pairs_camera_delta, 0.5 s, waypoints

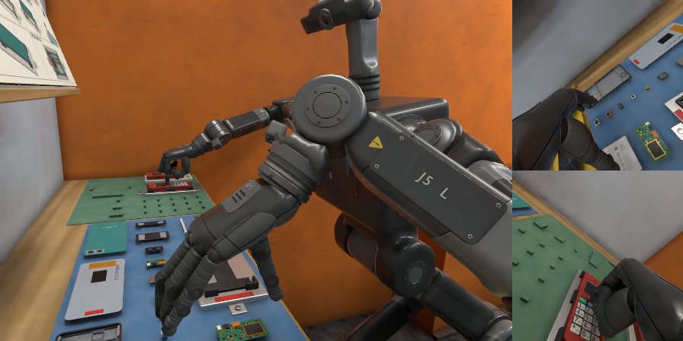R -278 35 1065, -34 93 10, -88 -28 -39, 0, tips 22 44 81, 17 49 125, 6 44 75, -10 40 66, -22 38 60. L -34 140 365, -2 97 23, 95 -5 30, 96, tips 15 12 123, 21 -106 124, 4 -106 125, -13 -107 122, -28 -104 102. Base. Camera 316, 3 -97 -23

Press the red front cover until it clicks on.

R: position x=-1 y=-17 z=-4 rotation rx=+2.4 ry=+0.0 rz=+0.3 index index_x=+0 index_y=-3 index_z=-2 middle middle_x=+0 middle_y=+0 middle_z=+0 ring ring_x=+0 ring_y=+0 ring_z=+0 little little_x=+0 little_y=+0 little_z=+0 | L: position x=-1 y=-1 z=+0 rotation rx=+0.0 ry=+0.0 rz=+0.1 | base forward=+0 left=+0 turn_left=+0.0
